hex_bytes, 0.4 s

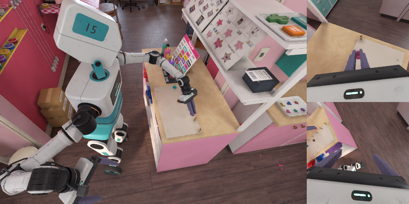R -157 687 121, 44 89 15, -41 34 -85, 128. L 325 913 603, 38 82 -43, -75 0 -66, 15. Base. Camera 1878, 3 80 60, 100 -4 0

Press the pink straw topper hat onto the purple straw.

80080080080080080000058067047B8967F2723EA1800800800
